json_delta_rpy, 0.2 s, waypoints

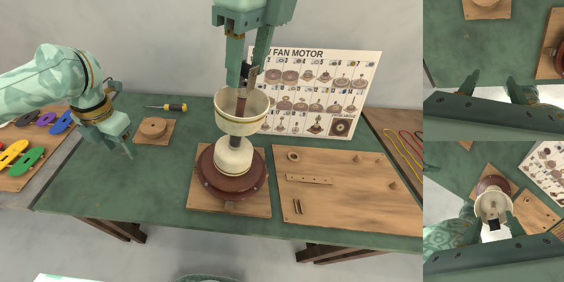R 437 -22 349, 0 0 -100, 75 -66 0, 52. L 407 265 140, 0 0 -100, -27 -96 1, 60. Base. Head 6 50. Camera 163 7 494, 64 6 -77, 10 -100 0

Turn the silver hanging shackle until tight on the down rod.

{"right": {"position": {"x": -0.3, "y": 0.2, "z": -0.1}, "rotation": {"roll": 0.0, "pitch": 0.0, "yaw": -0.3}, "grip": 0.11}, "left": {"position": {"x": 0.0, "y": 0.3, "z": -0.1}}, "base": {"forward": 0.1, "left": 0.0, "turn_left": 0.0}, "head": {"pan": 0.1, "tilt": 0.0}}
